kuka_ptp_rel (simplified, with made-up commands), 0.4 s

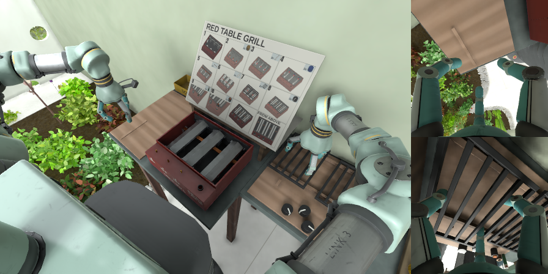R joints 91 26 -111 58 -104 86 -75, 633 -248 40, 0 -1 -100, -17 -98 1, 99, tips 0 -68 146, 43 30 147, -44 28 147. L joints 118 73 -122 111 -115 99 -90, 412 419 140, 0 0 -100, -11 -99 0, 74, tips 0 45 147, 39 -22 146, -39 -23 146. Torso joints 397. Base. Camera 117 -200 676, 51 39 -77, 54 -84 -7

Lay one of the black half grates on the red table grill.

R: PTP_REL {A1 5.39, A2 6.90, A3 -0.37, A4 16.90, A5 -2.26, A6 1.31, A7 8.97}
R: GRIP(84.3)
R: SET_index({index_x -2.7, index_y 3.0, index_z -1.0})
R: SET_middle({middle_x 3.3, middle_y 1.6, middle_z -1.0})
